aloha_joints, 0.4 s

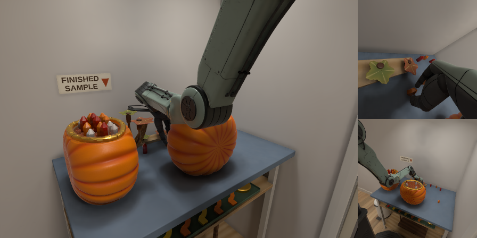R joints 15 20 72 -37 -79 54, 593 -258 38, -20 -7 -98, 35 -94 0, 14, tips 19 33 149, 20 79 150, 8 52 90, -13 48 80. Torso joints 750. Base. Camera -13 336 414, 64 -70 -31, -74 -68 2
[0.261, 0.347, 1.250, -0.642, -1.381, 0.936, 0.12, 0.019, 0.033, 0.149, 0.020, 0.079, 0.150, 0.008, 0.052, 0.090, -0.013, 0.048, 0.080, 0.750, 0.000, 0.000, 0.000]

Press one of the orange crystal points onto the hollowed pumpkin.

[0.262, 0.348, 1.223, -0.645, -1.356, 0.954, 0.12, 0.020, 0.034, 0.149, 0.020, 0.078, 0.150, 0.007, 0.052, 0.089, -0.013, 0.048, 0.080, 0.750, 0.000, 0.000, 0.000]
